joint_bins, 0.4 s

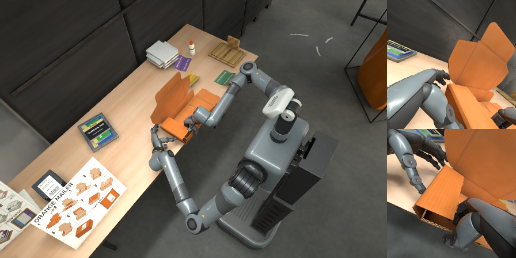R joints 72 44 -82 119 53 -85 106, 489 5 940, -24 7 -97, 95 -20 -24, 34, tips 17 25 124, 26 76 125, 6 75 125, -14 68 121. L joints 14 45 -22 107 87 -32 32, 599 106 973, -1 -92 -40, -100 4 -7, 96, tips 17 20 118, 30 -115 118, 6 -113 121, -18 -109 120. Torso joints 688. Base. Camera 9 598 2237, 32 -40 -86, -82 -57 -4

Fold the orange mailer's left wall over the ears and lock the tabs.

146 140 148 137 153 125 102 76 128 128 128 128 124 128 128 125 127 128 129 128 129 127 127 127 128 128 128 255 128 135 126 128 126 126 128 123 125 127 120 123 128 128 128 128
